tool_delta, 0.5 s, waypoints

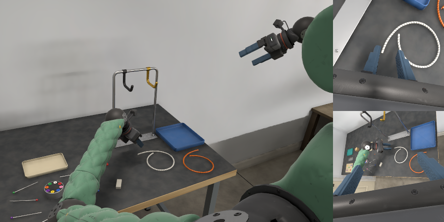R 334 291 1078, -72 62 33, 65 41 64, 110. L -71 749 1157, 42 80 43, 72 0 -70, 32. Camera 1678, 4 44 89, 100 -8 0

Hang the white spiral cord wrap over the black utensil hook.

R500501500500500500500 L490493564499500501500
